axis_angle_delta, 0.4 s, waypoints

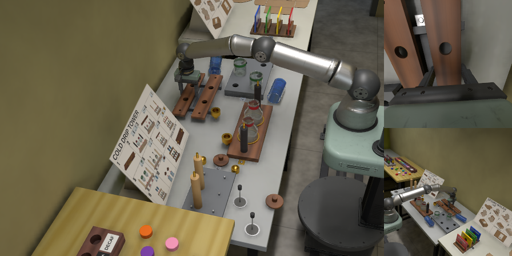R 760 -94 27, 0 0 -100, 100 0 0, 61. Camera 178 1348 1217, 28 -69 -67, -95 -30 -8

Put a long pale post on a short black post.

position: -1.1 0.7 2.4; gripper: 5.1
